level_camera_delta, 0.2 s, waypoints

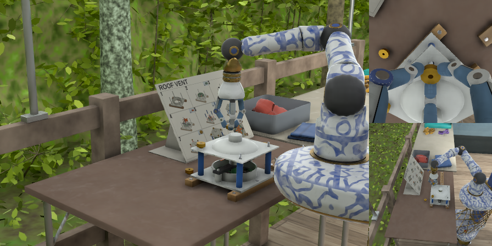R 153 503 1743, -1 100 -1, 89 0 -46, 22, tips 0 -19 147, 16 10 146, -17 10 147. Base. Camera 665, 0 27 96, 100 0 0

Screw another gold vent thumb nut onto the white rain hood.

R500509500500500500485t500508497i492496497m510493495 B500500500
